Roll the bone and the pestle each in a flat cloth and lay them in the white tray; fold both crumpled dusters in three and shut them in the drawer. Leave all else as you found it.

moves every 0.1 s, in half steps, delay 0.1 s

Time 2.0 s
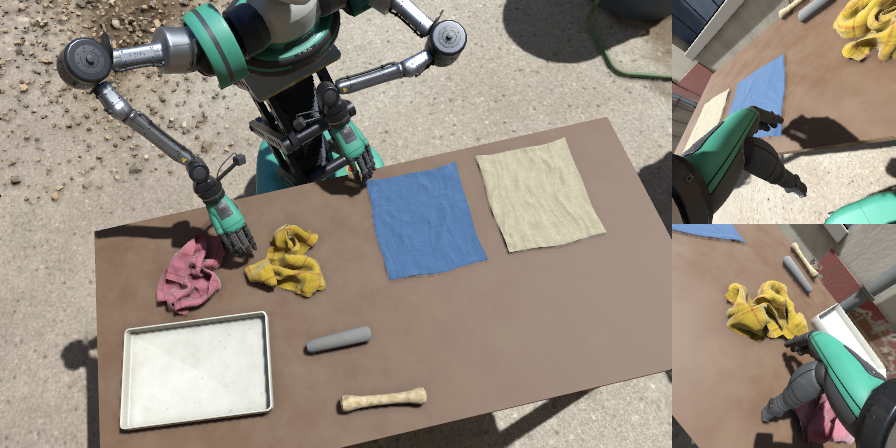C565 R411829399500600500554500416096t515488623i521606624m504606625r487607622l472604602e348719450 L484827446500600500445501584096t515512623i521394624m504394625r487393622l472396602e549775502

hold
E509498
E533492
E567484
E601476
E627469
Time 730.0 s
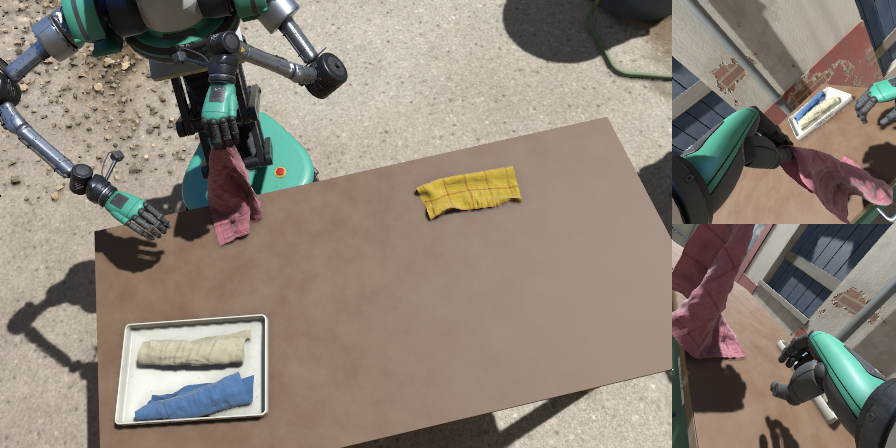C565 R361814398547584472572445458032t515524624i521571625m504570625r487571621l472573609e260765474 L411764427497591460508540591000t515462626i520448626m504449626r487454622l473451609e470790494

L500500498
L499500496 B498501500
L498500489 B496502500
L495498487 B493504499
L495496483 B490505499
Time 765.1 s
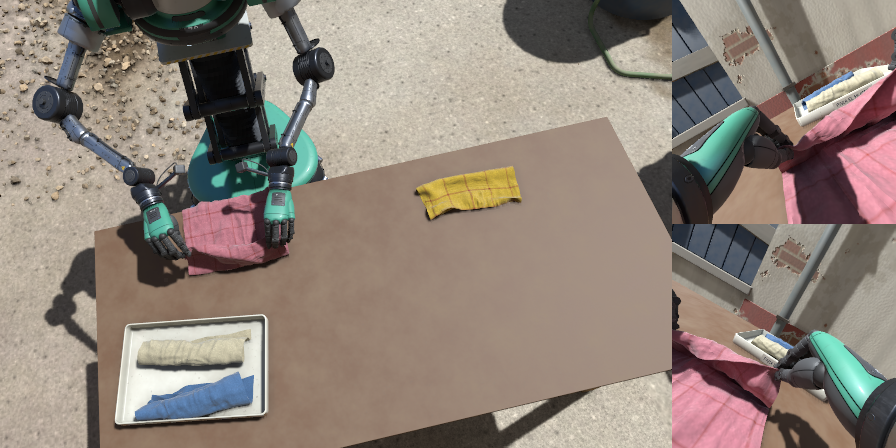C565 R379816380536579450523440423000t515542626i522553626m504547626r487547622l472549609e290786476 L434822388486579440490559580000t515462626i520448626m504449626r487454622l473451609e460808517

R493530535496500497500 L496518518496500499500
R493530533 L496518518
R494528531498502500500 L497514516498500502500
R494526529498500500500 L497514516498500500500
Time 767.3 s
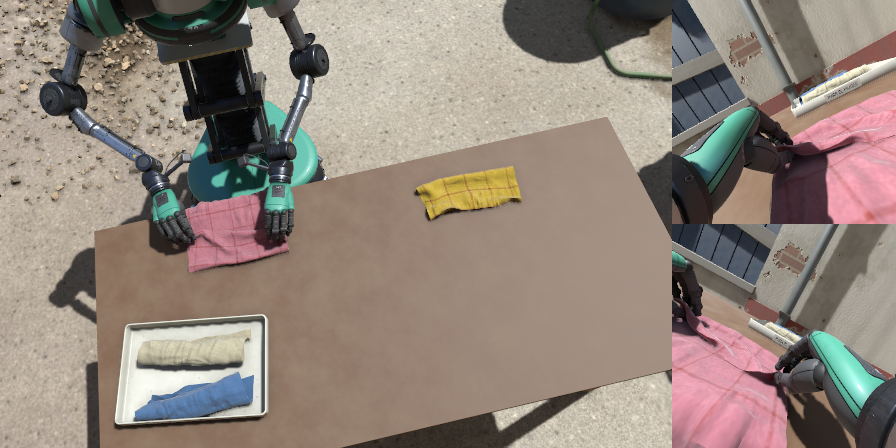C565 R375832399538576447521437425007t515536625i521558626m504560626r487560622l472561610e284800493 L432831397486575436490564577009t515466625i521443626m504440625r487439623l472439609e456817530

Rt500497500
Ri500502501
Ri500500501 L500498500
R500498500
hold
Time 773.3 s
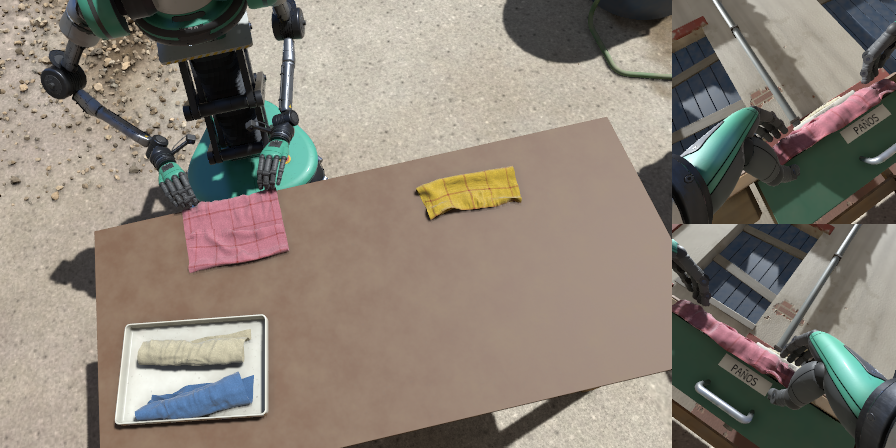C565 R371841428546549426526413458053t515513625i521581626m504581625r488582622l473584609e276806515 L425839439487549414507587549054t515487625i521419625m504419625r488418622l472417610e437823574

R506500473496500497500 L504498478498500500500
R505500476 L504498480498500500500
R504498478 L504498482
R503498486 L503498486498500500500
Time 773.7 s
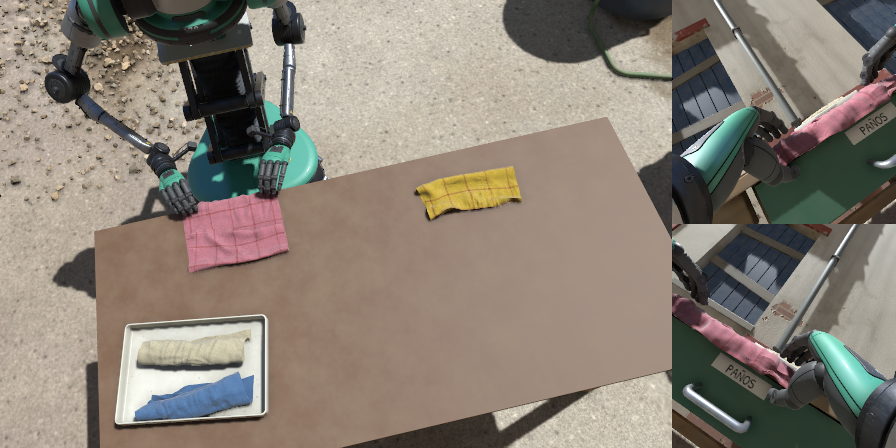C565 R372841423546547425525412460053t515513625i521581626m504581625r488582622l473584609e279807512 L425839434487548413507588547054t515487625i521419625m504419625r488418622l472417610e438824570

R502500490498500500500 L502500492
hold
L500500500
hold
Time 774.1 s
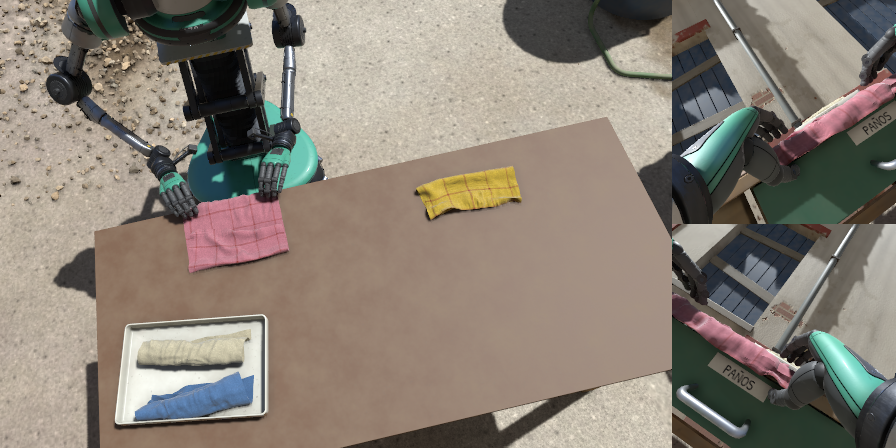C565 R372841421546547425525412460053t515513625i521581626m504581625r488582622l473584609e280808511 L426839433487547413507588547054t515487625i521419625m504419625r488418622l472417610e438824568

hold
R500498502t500505500i500495500m500495500r500495500l500494500 L500496502t500493500i500505500m500505500r500505500l500503500
R497496504 L499494504
R497494505t500505500i500495500m500495500r500495500l500495500 L499492504t500493500i500505500m500505500r500505500l500503499
R499492506t500505500i500494500m500495500r500495500l500495500 L499492504t500495500i500505500m500505500r500505500l500503499
R498492508i500494500m500495500r500495500l500495500 L499492506t500496500i500505500m500505500r500506500l500504500
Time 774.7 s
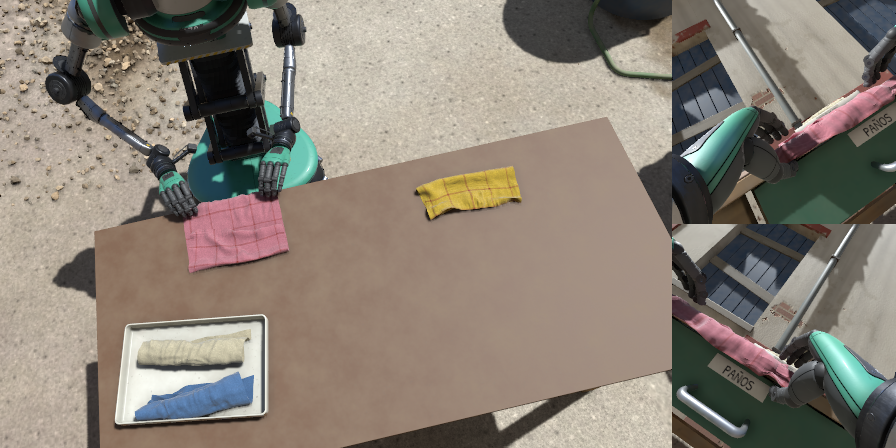C565 R372841422546547425525412460044t515517625i521576626m504576625r488577622l473578609e279807511 L426838433487547413507588547042t515481625i521424625m504423625r488423622l473420609e438824569

R498490510t500505500i500494500m500495500r500495500l500495500 L500492508t500496500i500505500m500505500r500506500l500506500
R498490512t500505500i500494500m500495500r500495500l500495500 L500490508t500496500i500505500m500505500r500506500l500506500
R498490512t500505500i500494500m500495500r500495500l500495500 L498488508t500495500i500505500m500505500r500506500l500505500
R498492512t500505500i500494500m500495500r500495500l500495500 L498490508t500495500i500505500m500505500r500506500l500505500
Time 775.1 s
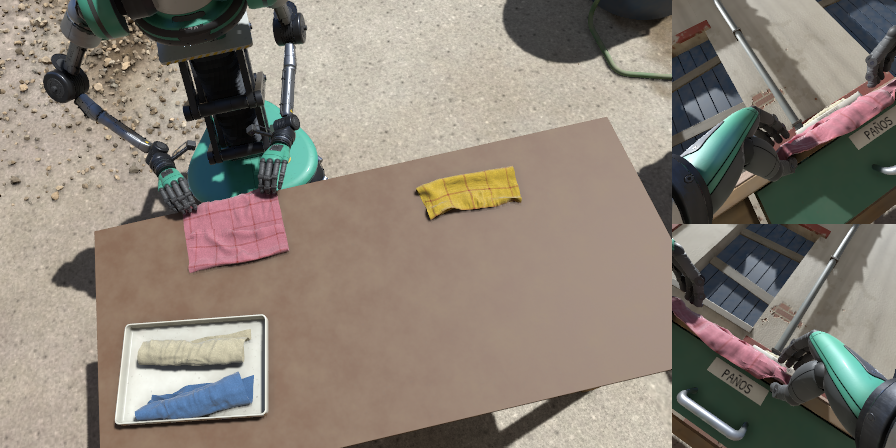C565 R372839424546547425525412460032t515523625i521569626m504570625r488571622l473572609e278806512 L426836434487547413507588547031t515476625i521430625m504430625r488430622l472426609e438824570

R498490510t500506500i500494500m500495500r500495500l500495500 L498494508t500495500i500505500m500505500r500506500l500505500
R496490507t500506500i500494500m500495500r500495500l500495500 L500496508t500495500i500505500m500505500r500506500l500505500
R498490508t500506500i500494500m500495500r500495500l500495500 L500496508t500495500i500505500m500505500r500506500l500505500
R498496508t499506500i500494500m500495500r500495500l500495500 L499498506t500495500i500505500m500505500r500506500l500505500
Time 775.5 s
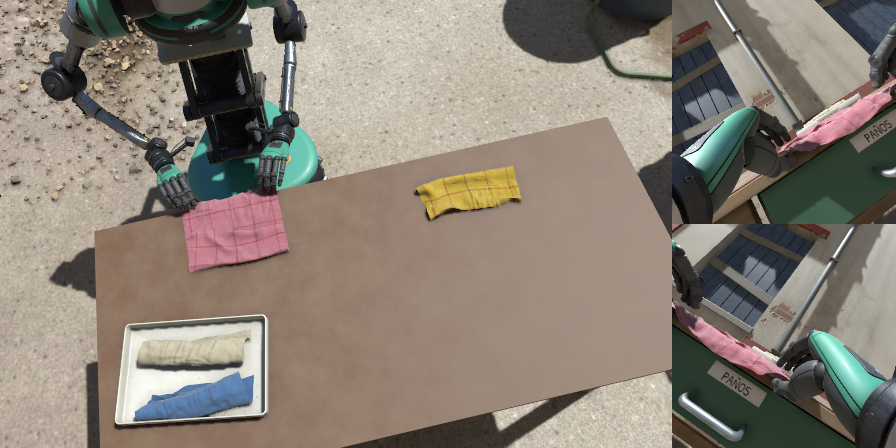C565 R371837426546547425525412460018t516529625i521561626m504564625r488564622l473566609e276806513 L425835436487547413507588547019t515470625i521436625m504436625r488438622l472433609e439823572

R499498506t499506500i500493500m500494500r500495500l500495500 L499502504t500495500i500505500m500505500r500506500l500505500
R497500505t500506500i500493500m500494500r500495500l500495500 L499504504t500494500i500505500m500505500r500506500l500505500
R497500505t500506500i500493499m500494500r500495500l500495500 L501504504t500494500i500505500m500505500r500506499l500505500
R499502504t500506499i500493498m500494499r500495500l500495500 L499504504t500494500i500505500m500505500r500506499l500505500
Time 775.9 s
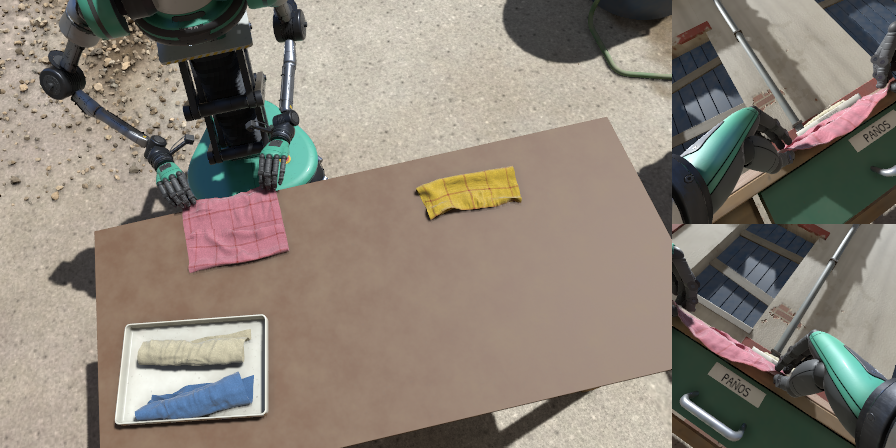C565 R371836427546547425525412460004t515536625i521553626m504557626r488558622l473559609e275805514 L425835437487547413507588547006t515464625i521442626m504442626r488445622l472439609e438823573

R499502504t500508499m500494499r500495500l500495500 L499504504t500494500i500506500m500505500r500506500l500505500
R500504502t500508499m500495500r500495500l500495500 L499504504t500493499i500506499m500506499l500505500
R499506504t500503499i500498499m500495500r500494500l500495500 L500504502t500492499i500508498m500506499l501505500
Rt501508497i499495498m501498499l500496500 Lt500495498i500505498m500502499l501506500
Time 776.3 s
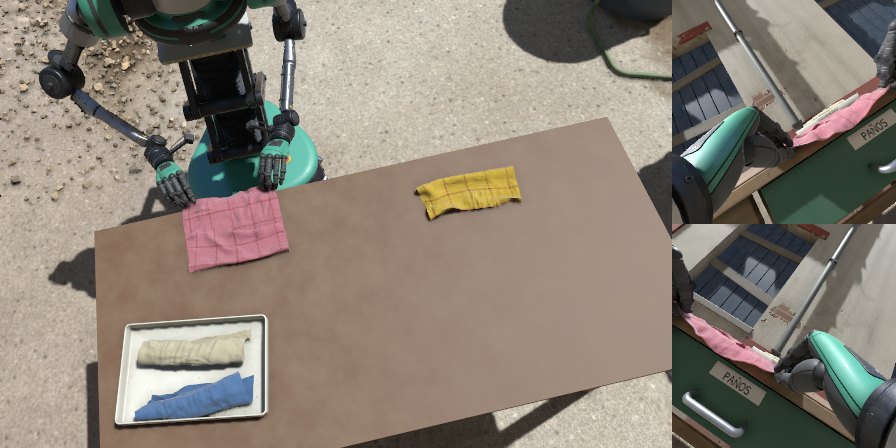C565 R370837428546547425525412460000t514539626i521551626m504551626r488552622l472553609e275805514 L425836438487547413507588547000t515461626i521446627m504447626r488452622l472445609e438823574

Rt502514495i499492497m501497497 L500500500t501489496i499507498m500503498
Rt502518494i499490497m501497498 Lt502482494i498510496m500506497
Rm500496498 Lt502479494i498512496
Lm501506498
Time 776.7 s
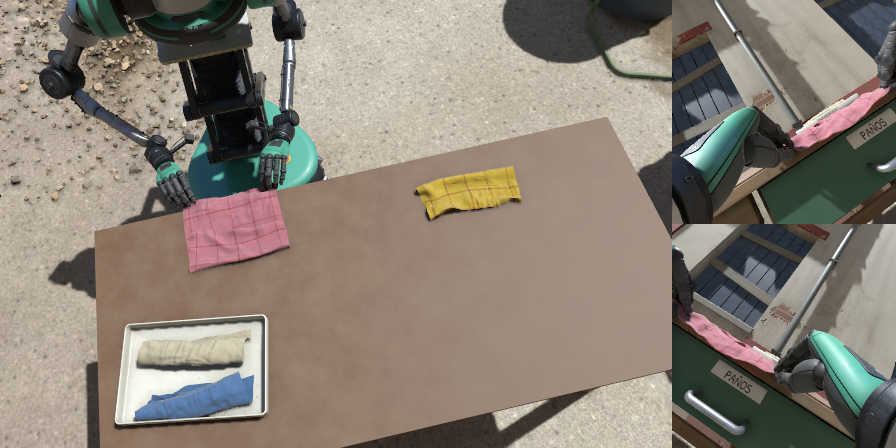C565 R370838428546547425525412460000t514540625i522550626m504551626r488547622l472549609e275805515 L425836438487547413507588547000t515460626i521448626m504449626r488453622l473451609e438823574

hold
Lm501507497
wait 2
R500494498502500500500 L500496500
R500488498504500503500 L500490498502500500500
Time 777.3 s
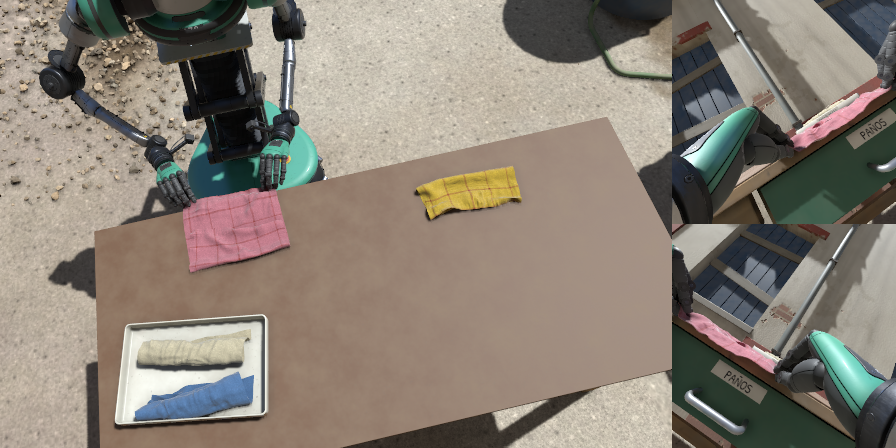C565 R370838428546547425525412460000t514540625i522549625m504551626r488547622l472549609e275805515 L425836438487547413507588547000t515459626i521447627m503449627r488453622l473451609e438823574

R499480496505502503500 L501480496506500499500
R500472492509502506500 L502470492513500499500
R501466486514502509500 L505464487517500497500
R504460480518500512500 L504462480521500498500
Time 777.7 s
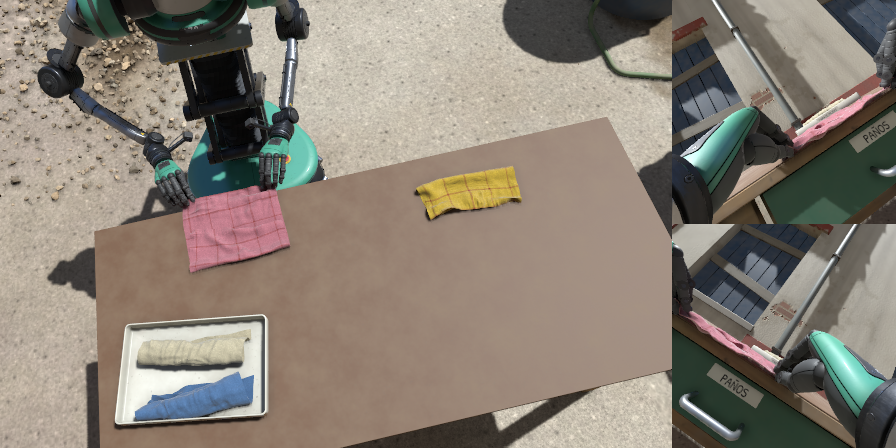C565 R370834427545551426526414457000t514540625i522549625m504551626r488547622l472549609e274804515 L425833437487551415507586550000t515459626i521447627m503449627r488453622l473451609e442822573

R505460476522500513500 L505460476523498497500
R508458473522502513500 L504462472527498495500
R508462471524502513500 L504464470527498495500e596468432
R508466469525502515500 L506466469527498495500e587464424
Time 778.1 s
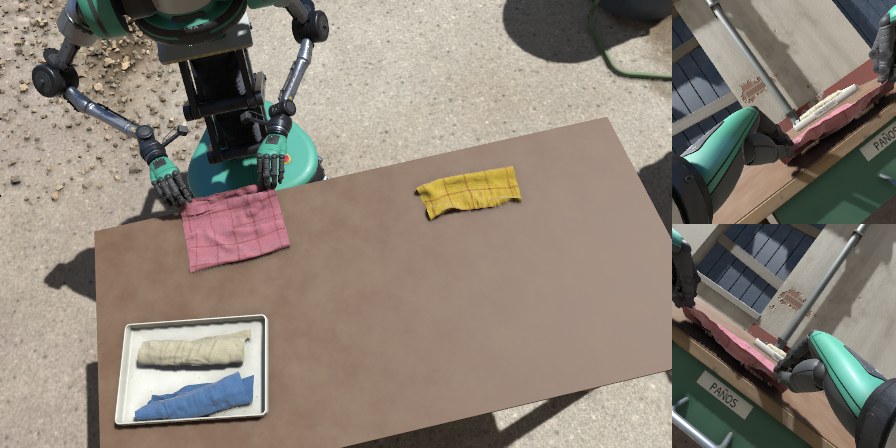C565 R371827423539564434533423445000t513540625i522549625m504551626r488547622l472549609e272801511 L426826433489564424509577564000t515459626i521447627m503449627r488453622l473451609e458820566

R509470467525502515500 L509468467529498496500e567464422
R507474467525502515500 L507472467529498498500e549468420
R507474467528504514500 L505472464529498498500
R507476465528504514500 L506476462529496496500
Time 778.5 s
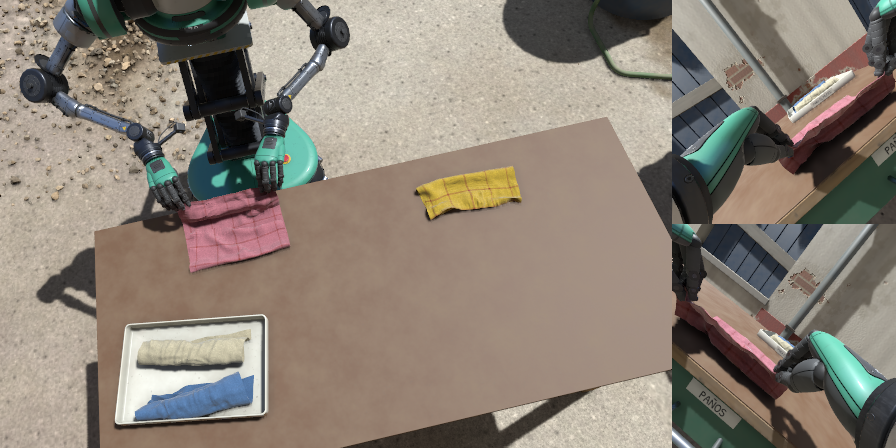C565 R373821417531578445539437433000t513541625i522549625m504551626r488547622l472549609e272792498 L427820427492578438509563577000t515459626i521447627m503448627r488453622l473451609e472813550

R510476463528504514500 L508474463529496496500
R510478463525504515500 L508478463529496498500
R510482463526502513500 L506480462529498498500
R510488463526502513500 L506486462527498495500
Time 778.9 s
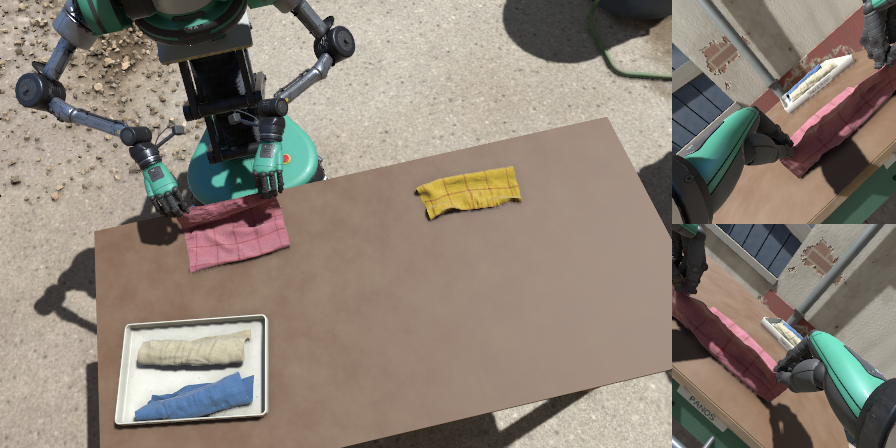C565 R374817410521589460542455421000t513541625i522549625m504551626r488547622l472549609e277786487 L429816420495589455508545589000t515458626i521447627m503448627r488453622l473451609e475808534

R510498461526502513500 L506496462527498495500
R510506461526502513500 L506506462527498497500
R510514461526500513500 L506514460529500498500
R510518461524500513500 L506518462527500497500
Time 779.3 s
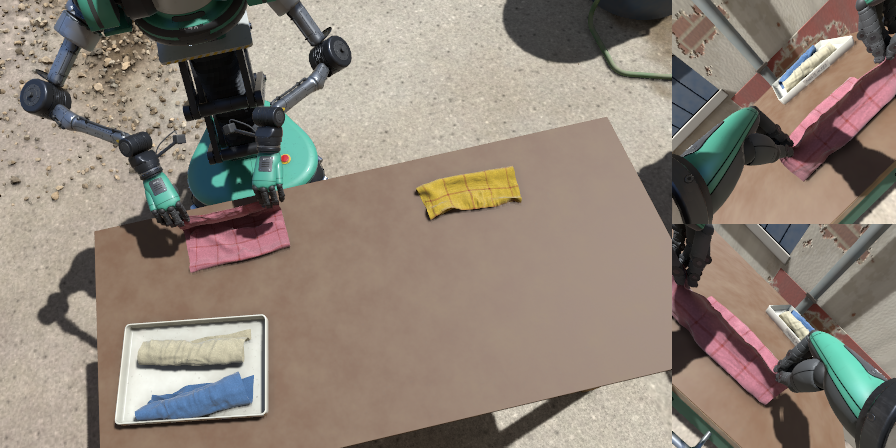C565 R375816402512596477544474414000t513541625i522549625m504551626r488547622l472549609e285782478 L430815413498596473508527596000t515458626i521447627m503448627r488453622l473451609e472803520

R510520461524500513500 L508520463527500497500
R508520461522500513500 L508522463525500497500
R508520461522500511500 L506522462525500499500
R508524461520500510500 L505524464523500499500
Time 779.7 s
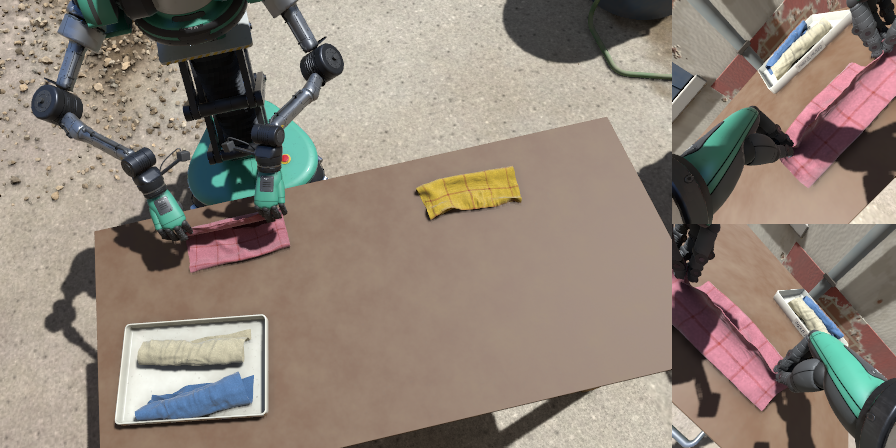C565 R377821395503600494546493412000t513541625i522549625m504551626r488547622l472549609e296780470 L432820406500600493508507599000t515458626i521447627m503448627r488453622l473451609e466797509

R510526463516500510500 L507526465519500498500
R509528465514500509500 L507528467517500497500
R507528467514500509500 L507528467517500497500
R506528469514502509500 L506526469515498497500
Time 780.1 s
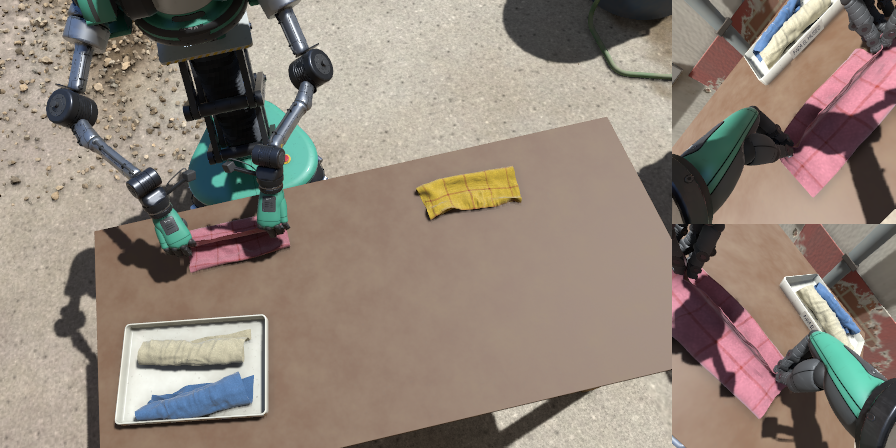C565 R378826388497600507546508412000t513541625i522549625m504551626r488547622l472549609e308778466 L433825399500600508508492599000t515458626i521447627m503448627r488453622l473451609e459791499

R506524471511502506500 L506524471513498499500
R505522475509500506500 L505522475513500499500
R504514480507500506500 L504516482
R502508488 L502508490504500499500
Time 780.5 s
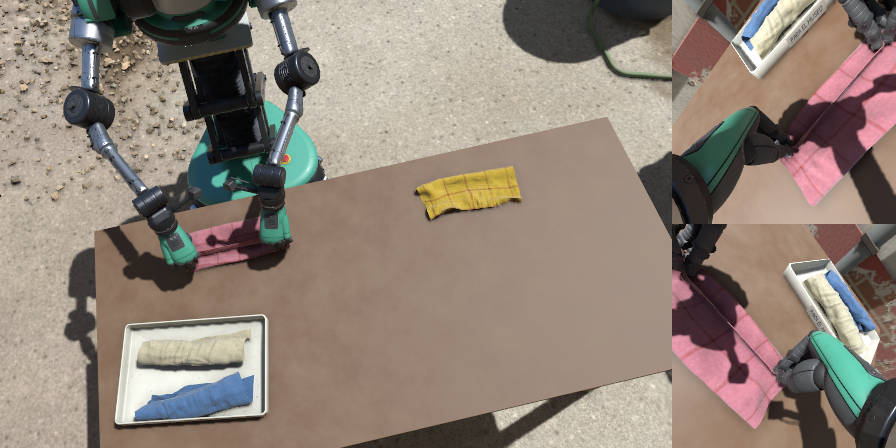C565 R380831382492598516545518413000t513541625i522549625m504551626r488547622l472549609e321776463 L434830394501598518508482598000t515458626i521447627m503448627r488453622l473451609e451784492

R501502496 L503504496
R500500500500500500500
hold
hold
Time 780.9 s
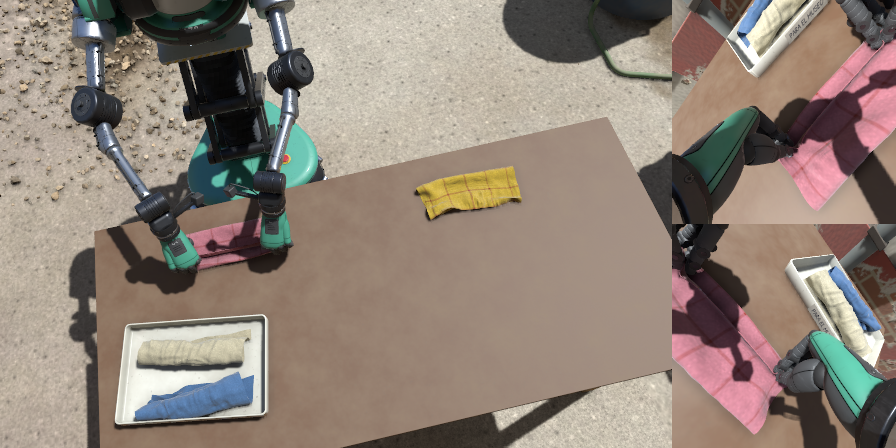C565 R380832381490598518545521413000t513541625i522549625m504551626r488547622l472549609e326774463 L434831392501598521508479598000t515458626i521447627m503448627r488453622l473451609e448781490

R500500500
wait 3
R500500500498500500500 L500500498
R500500498496500499500 L501502496498500500500
R498502498496500497500 L501500496494500499500
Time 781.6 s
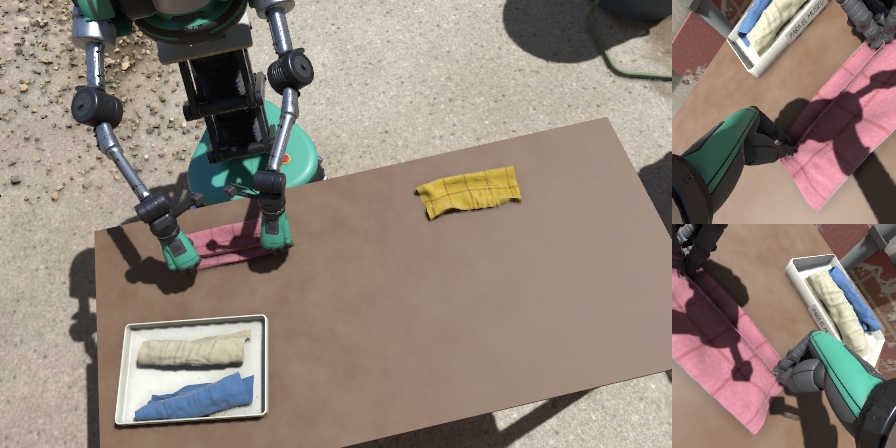C565 R380833381491598518545520413000t513541625i522549625m504551626r488547622l472549609e326775463 L434831392501598520508480598000t515458626i521447627m503448627r488453622l473451609e448781490

R498502498496500497500 L501502496494500501500
R500500498495500497500 L502502498494500501500
R500500498 L500500498
L500500498
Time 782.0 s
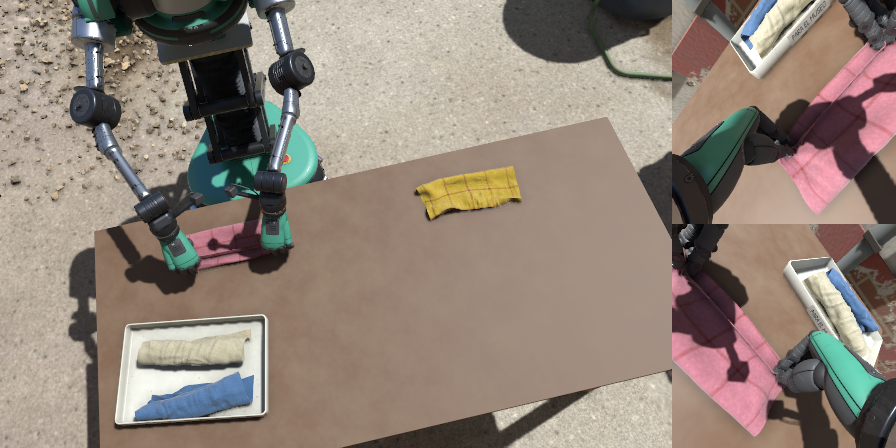C565 R380833380492599515545517413000t513541625i522549625m504551626r488547622l472549609e324776463 L434832391501599517508483598000t515458626i521447627m503448627r488453622l473451609e449782490

R500500498
hold
hold
hold
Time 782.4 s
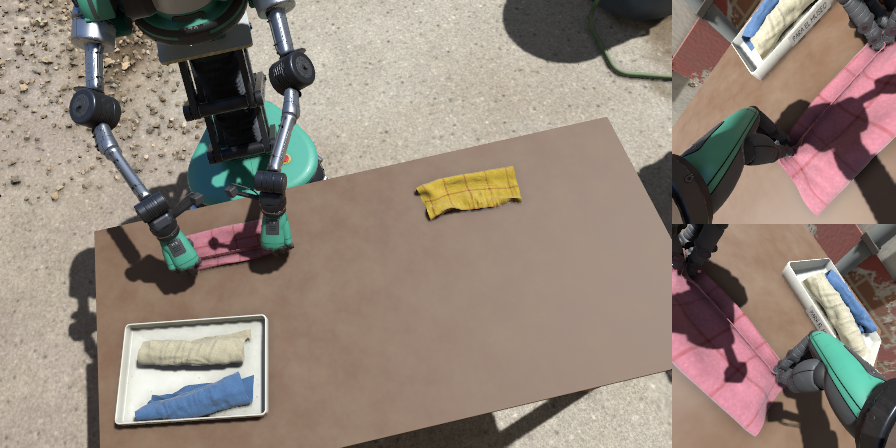C565 R380833380493599514545516412000t513541625i522549625m504551626r488547622l472549609e324776463 L435832391501599516508484598000t515458626i521447627m503448627r488453622l473451609e449782490

R500498500498500500500 L500500500498500500500
R498498498496500497500t503509497i499498499m500500498r499504500l499504501 L500500498496500501500t501489496i499507497m501502497r499495500l499495501
R499500496495500497500t502496499i499508501m500508499r499512500l499510501 L503500496494500501500t500503498i500494500m501492499r500491500l499490501
R502500492493500496500t502488499i500514501m500510499r500515500l500515500 L504500493492500500500t500512499i500490499m501488499r499480502l499485500
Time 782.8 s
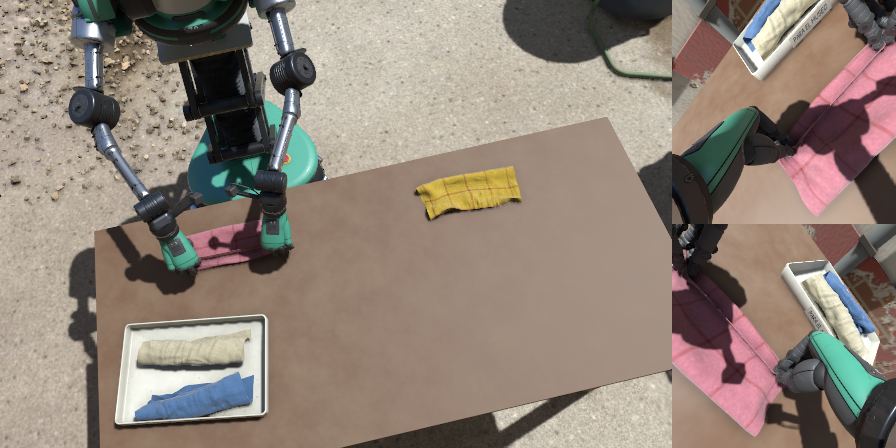C565 R380833379494599513546514412000t513541625i522549625m503553626r487550622l472551610e323776463 L435832391501599514508486599000t515458626i521446627m504447626r487451622l472449610e449783491

R502500490489500496500t502487500i499517500m501512500r501510500 L504500491488500500500t500515499i500488500m500489499r500486501l500489500
R502498488487500493500t501490500r500508500l501505499e484502501 L502498488485500501500i500492499r500491499l501491499
R502498488487500493500t500496500i500506499m500504500r500505500l500505500 L502498488485500501500t500505500m500497500l501495499
R503496486487500493500l500504500 L502498488487500501500
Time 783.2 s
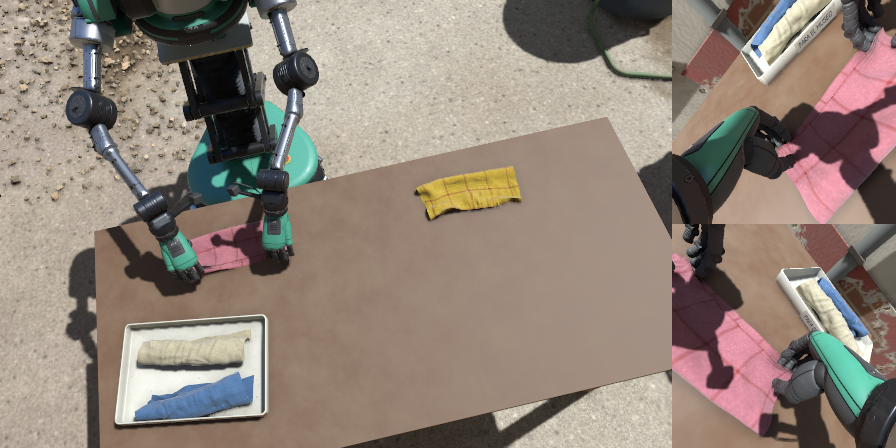C565 R381833377497600505546506411022t515528624i521565625m504565625r487564622l472564609e321777464 L435832388501600506508494600022t515472624i521435626m504435625r487435622l472434609e451785492

R502500488489500494500 L502498488487500501500
R501500486489500494500 L503498486485500501500
R501500486489500494500 L502500488487500501500
R503500486489500494500 L504500489487500501500
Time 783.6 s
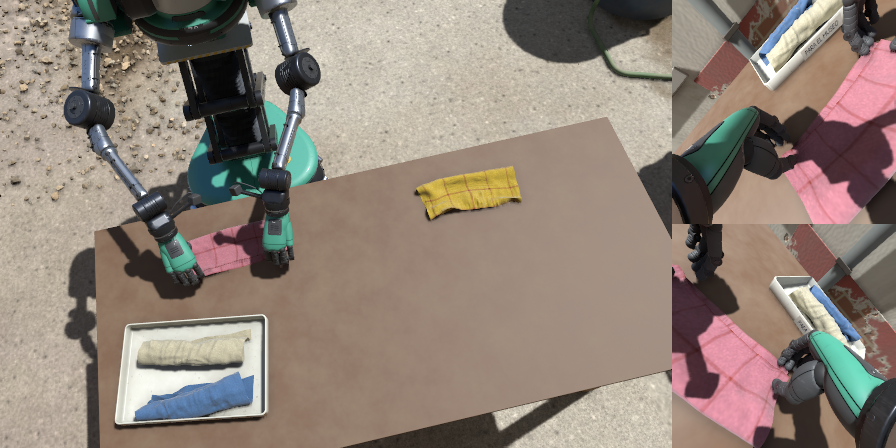C565 R381833374501600497546497411023t515528624i521566625m504565625r488566622l472568609e319778464 L436832385500600497508503600023t515472625i521434625m504434625r487434621l473432609e452787494

R502500488489500494500 L502498488487500501500
R502500488489500494500 L502500488487500501500
R502498488491500496500 L502500488489500502500
R502498490493500496500 L504500491492500500500
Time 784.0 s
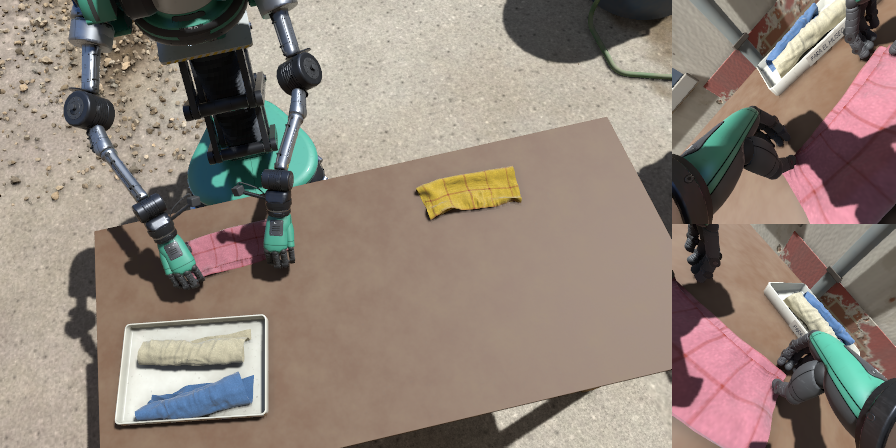C565 R382833371505599490546488412023t515528624i521566625m504565625r488566622l472568609e318780465 L436832382499599488508512599023t515472625i521434625m504434625r487434621l473432609e453789495

R502500492495500497500 L501500494494500501500
L501500496
R500500498498500500500 L500500498498500500500
R500498500498500500500
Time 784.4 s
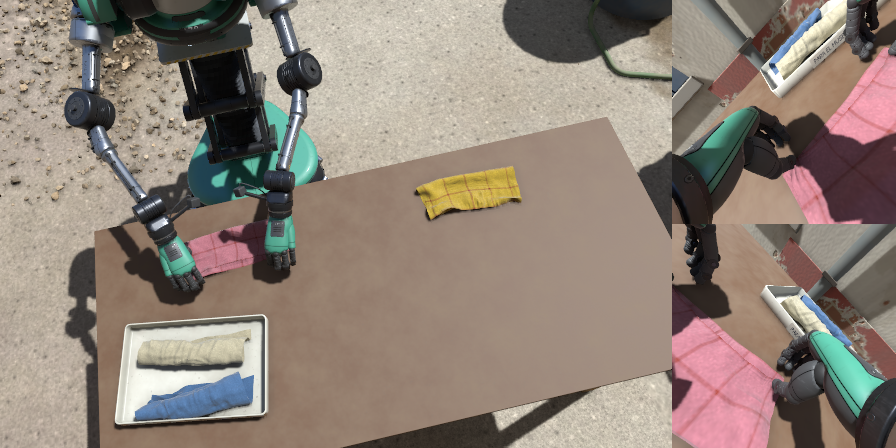C565 R382833369507599487546485412023t515528624i521566625m504565625r488566622l472568609e318780465 L437832381499599485508515599023t515472625i521434625m504434625r487434621l473432609e453789496

hold
hold
R500496500 L500496502
R500492502 L500492502498500500500
R502486502498500500500 L500488502496500501500
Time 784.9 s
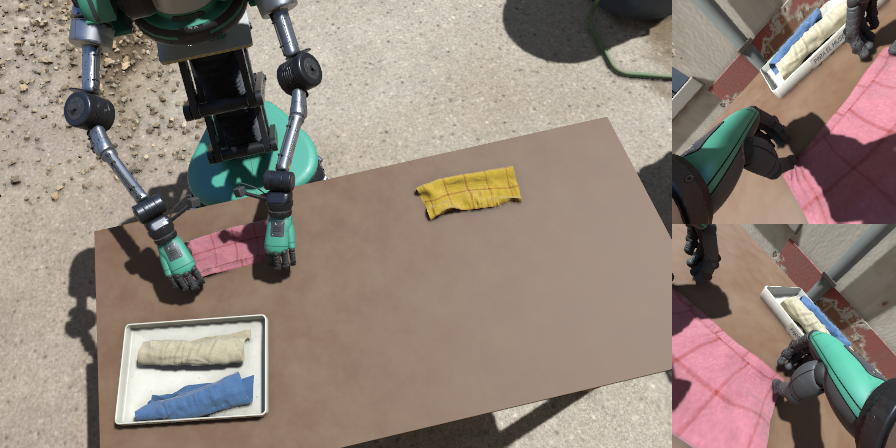C565 R382833369507599486546484412023t515528624i521566625m504565625r488566622l472568609e318780465 L437832381499599485508515598023t515472625i521434625m504434625r487434621l473432609e453789496

R501480504496500497500 L499484504496500501500
R499478506493500496500 L496480509494500501500
R498478510493500496500 L495482515492500500500
R501484516491500496500 L494486521489500502500
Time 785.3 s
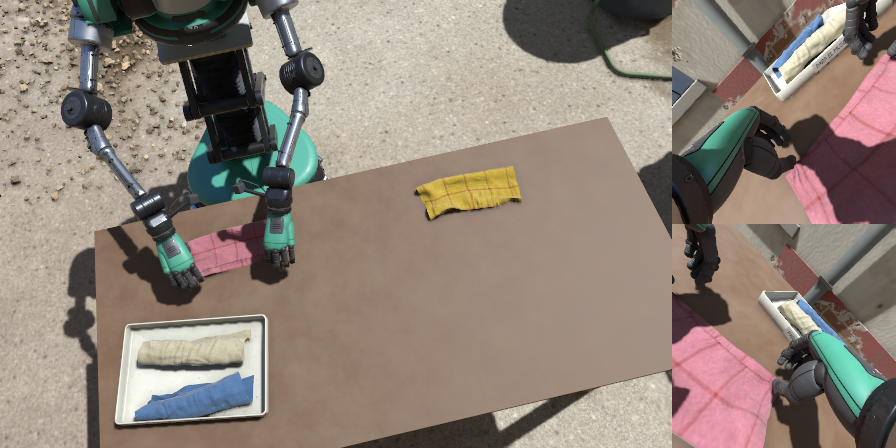C565 R382829370508598483545481413023t515528624i521566625m504565625r488566622l472568609e315780465 L437829381499598481508519598023t515472625i521434625m504434625r487434621l473432609e455791497

R502486521489500494500 L495488525487500501500
R499492524489500494500 L492492531487500501500e529528537
R499492524487500493500 L491494533487500501500
R501494527487500493500 L489494534487500501500
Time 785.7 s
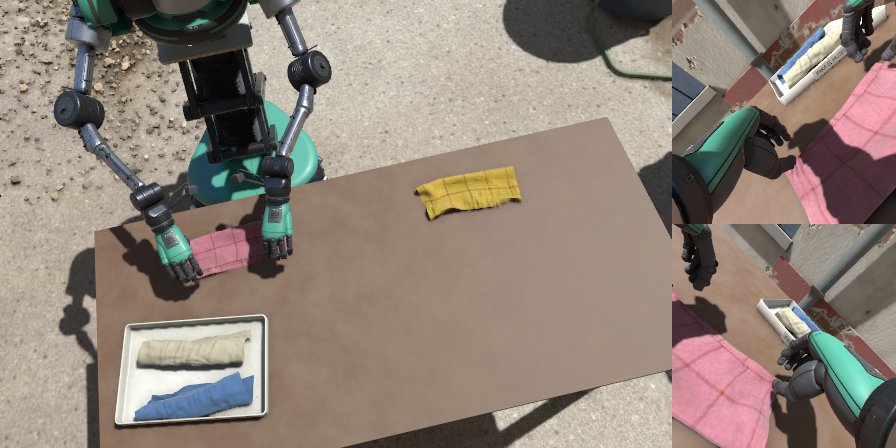C565 R382827373512596476544473414023t515528624i521566625m504565625r488566622l472568609e308783468 L435826386498596473507527596023t515472625i521434625m504434625r487434621l473432609e459797504

R501494527489500494500e468512516 L489494532485500501500
R501496527489500494500e470510516 L489496532487500501500
R500498529491500494500 L491500533489500502500
R500504529491500494500 L490504531490500500500
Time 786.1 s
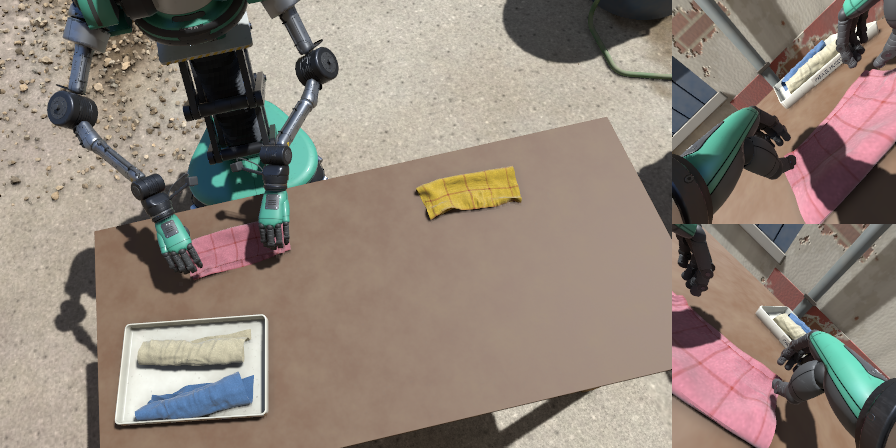C565 R383825378516593468543464417023t515528624i521566625m504565625r488566622l472568609e302786471 L433825392497593464507536593023t515472625i521434625m504434625r487434621l473432609e463802512

R500508529493500496500 L490508529492500500500
R499514524495500497500 L491512523494500501500
R500516520 L494516517
R499520514498500500500 L496518509
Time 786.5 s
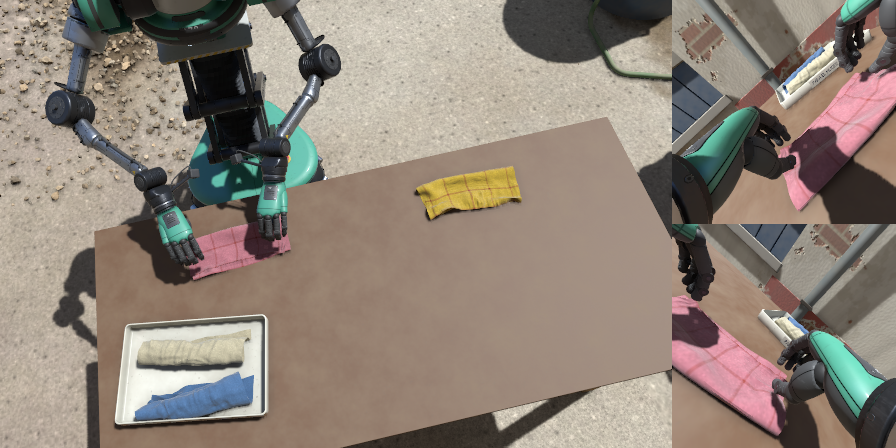C565 R383827384519591463542459419023t515528624i521566625m504565625r488566622l472568609e298790475 L431827398497591459507541591023t515472625i521434625m504434625r487434621l473432609e465806518

R498520508 L499516506
R499516504 L499512504
R500510502 L500508502
L500502500498500500500
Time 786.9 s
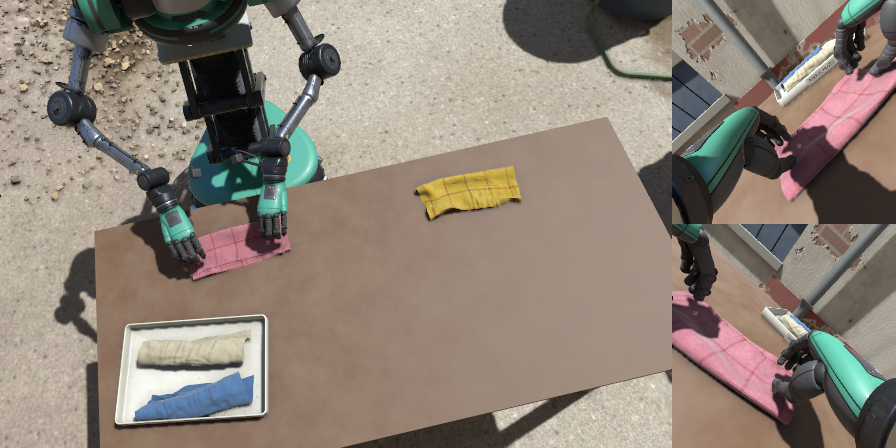C565 R383831385519591462542458419023t515528624i521566625m504565625r488566622l472568609e297792477 L431830399497591458507542591023t515472625i521434625m504434625r487434621l473432609e464808520

hold
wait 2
R500500500 L500500500
R500502500
L500502500
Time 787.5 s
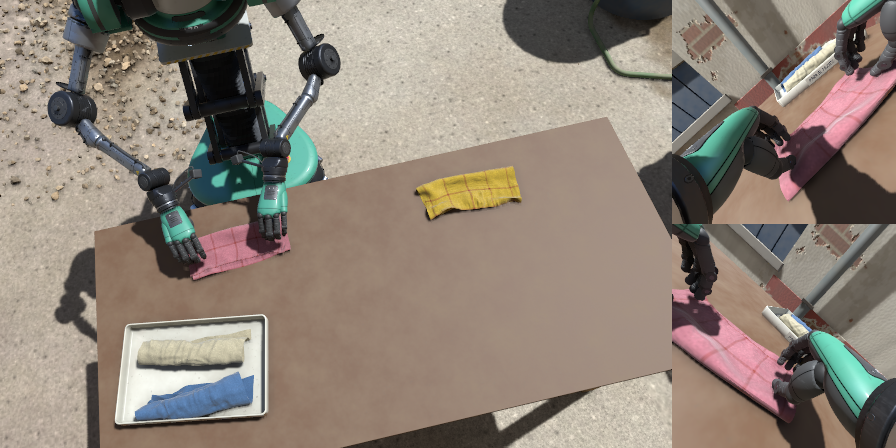C565 R383831386519591462542458419023t515528624i521566625m504565625r488566622l472568609e297792477 L431830399497591458507543590023t515472625i521434625m504434625r487434621l473432609e464808521

R500502500
R500502500
R500504500
hold
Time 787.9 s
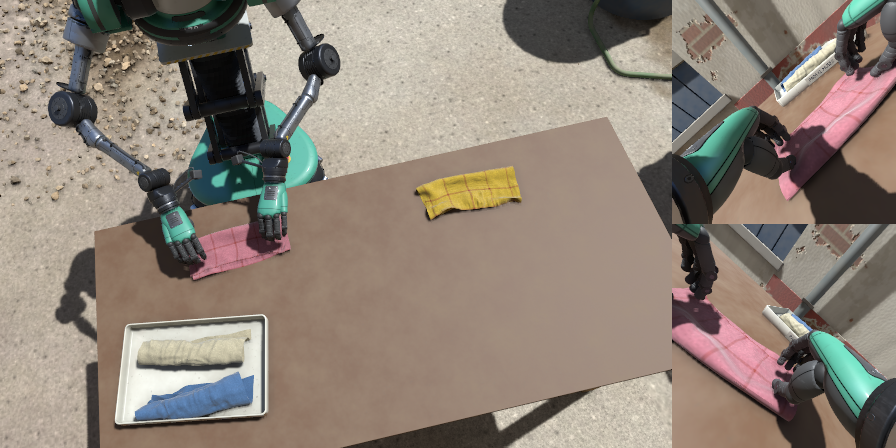C565 R383832385519591462542458419023t515528624i521566625m504565625r488566622l472568609e297793477 L431831399497591458507543590023t515472625i521434625m504434625r487434621l473432609e464808521

R500502502 L500502502
hold
R499502506 L499500504
R496502509 L496500507
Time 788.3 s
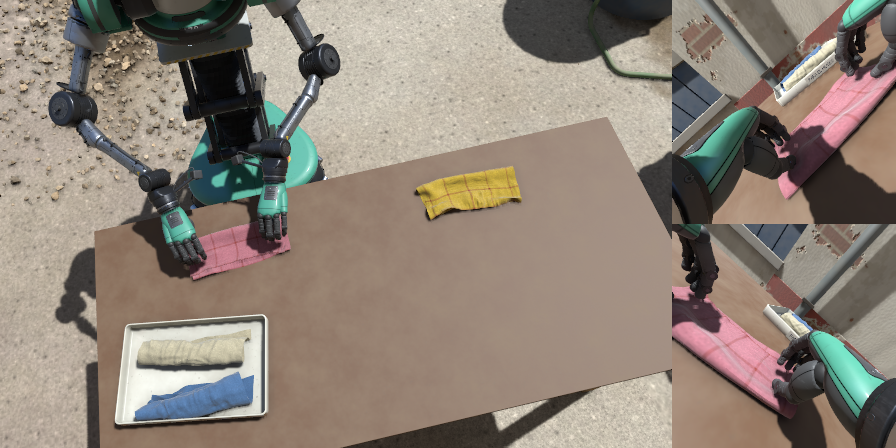C565 R383833386519591462542458419023t515528624i521566625m504565625r488566622l472568609e297793477 L431831399497590458507543590023t515472625i521434625m504434625r487434621l473432609e464808521

R493504515 L496500511
R492504517 L493502515
R492504519 L493500515
R492502519 L493500515
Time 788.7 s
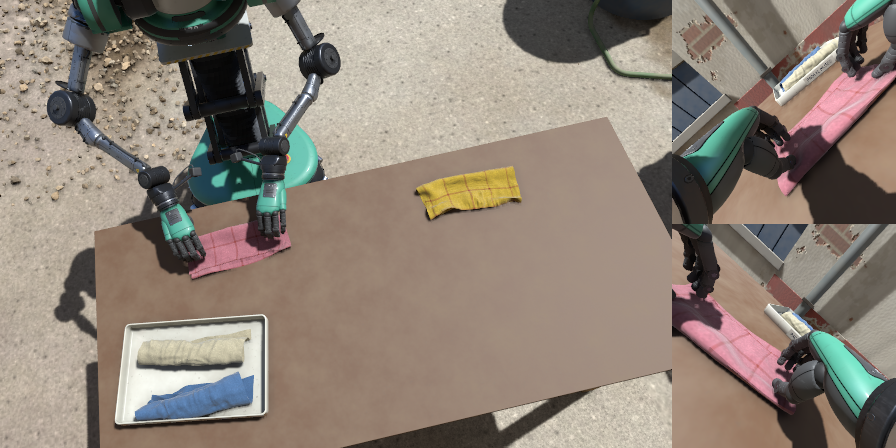C565 R381833389519591462542458419022t515529624i521566625m504565625r488566622l472568609e296794479 L429831402497591458507542590023t515472625i521434625m504434625r487434621l473432609e464809522

R492502519 L495500513
R492502519t500499501 L495502515
R494502519t500498501 L495502515
R494502519 L493500515
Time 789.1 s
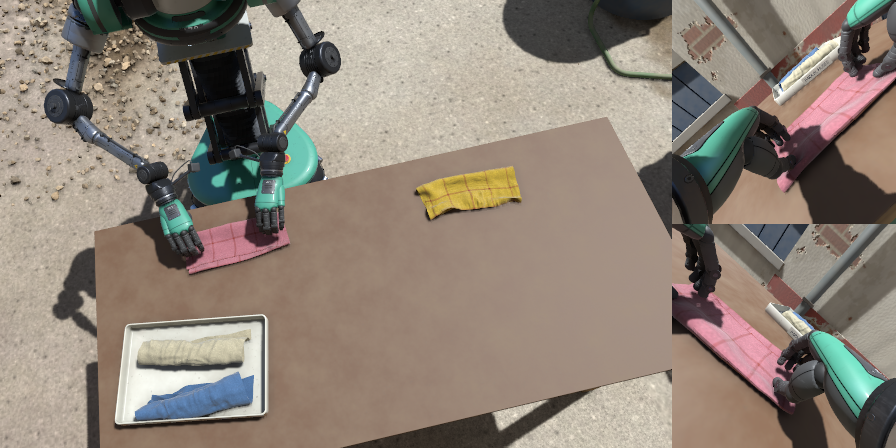C565 R380834392519591462542458419020t515530624i521566625m504565625r488566622l472568609e293794481 L428831405497590457507543590022t515472625i521434625m504434625r487434621l473432609e464810525

R492502519t500496501 L493502515
R492502517 L493502513
R495502513t500495501 L496500509
L497500505
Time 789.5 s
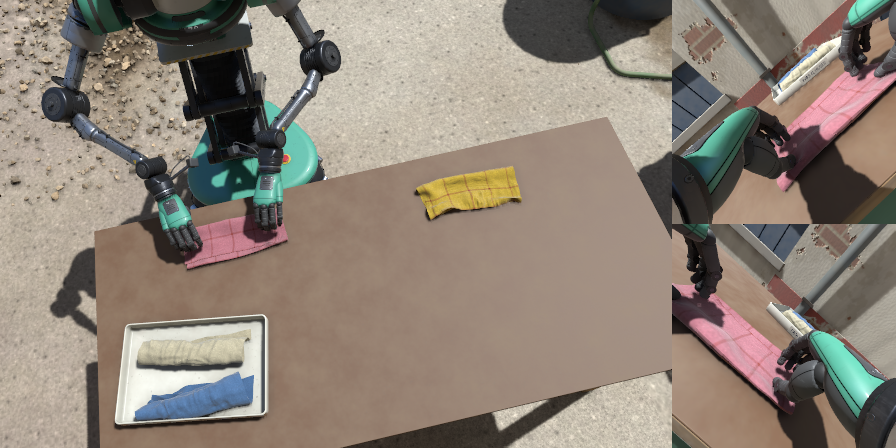C565 R379833396519591462542458420020t515530624i521566625m504565625r488566622l472568609e290795483 L427832407497590457507543590022t515471624i521434625m504434625r487434621l473432609e464811527

Rt500495501
Rt500494501
hold
R498504502
Rt499494501
Rt499493501
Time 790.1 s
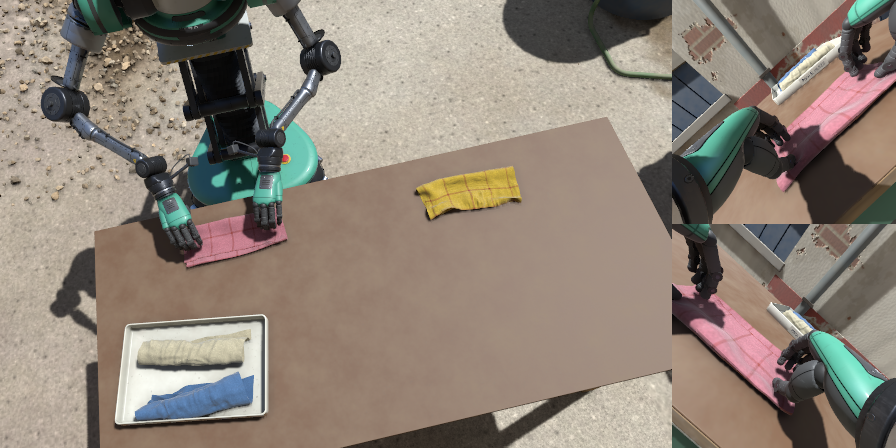C565 R378833396519591462542458420021t515530624i521566625m504565625r488566622l472568609e289795483 L427832408497591458507543590022t515471624i521434625m504434625r487434621l473432609e464811527

R500504500
hold
Lt501502500
Rt499492501 L500502500
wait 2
L500502500
L500504500
Rt500493501
hold
Rt500493501
Lt500503501
L500504498
hold
Lt500504501
R500504500 L498504502
R497504504 L497504504
